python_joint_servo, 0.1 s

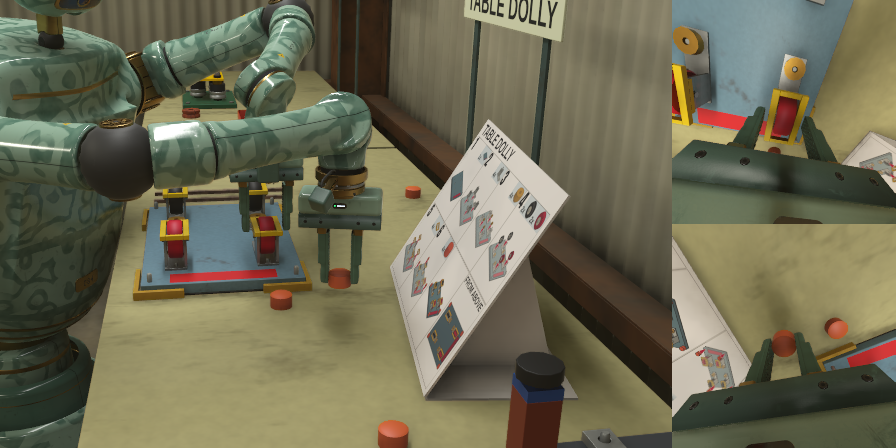R joints 107 10 -88 62 -127 114 90, 630 -56 63, 0 0 -100, -97 -25 0, 30. L joints 131 19 -111 107 136 -87 46, 469 51 83, -1 1 -100, 86 50 0, 52. Torso joints 189. Base. Camera 961 -1035 495, -31 89 -33, 94 33 2
right.servo_j([1.873, 0.170, -1.528, 1.080, -2.221, 1.982, 1.572])
right.gripper.move(0.030)
left.servo_j([2.289, 0.338, -1.931, 1.867, 2.376, -1.520, 0.797])
left.gripper.move(0.052)
torso.move(0.189)
base.move(0.000, 0.000, 0.000)

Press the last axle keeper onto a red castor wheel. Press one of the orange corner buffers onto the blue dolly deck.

right.servo_j([1.888, 0.174, -1.527, 1.111, -2.216, 1.997, 1.574])
right.gripper.move(0.000)
left.servo_j([2.312, 0.347, -1.919, 1.864, 2.411, -1.543, 0.788])
